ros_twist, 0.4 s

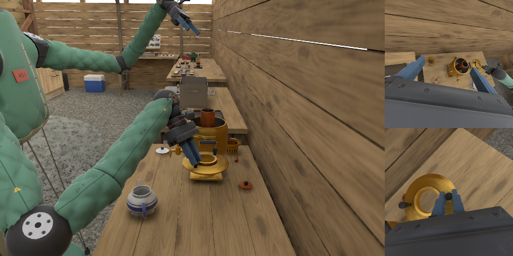R 740 -274 226, 42 -40 -81, -69 -73 0, 17. L 797 301 615, 58 -48 -65, -51 -85 18, 110. Base. Camera 626 -1047 628, 12 93 -35, 99 -13 1

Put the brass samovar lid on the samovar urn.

right_twist: {linear: {x: 0.052, y: 0.115, z: 0.198}, angular: {x: -0.01, y: -0.01, z: 0.48}}
right_gripper: {position: 0.000}
left_twist: {linear: {x: 0.000, y: -0.001, z: 0.000}, angular: {x: 0.00, y: 0.00, z: 0.00}}
left_gripper: {position: 0.110}
cmd_vel: {linear: {x: 0.000, y: 0.000}, angular: {z: 0.000}}
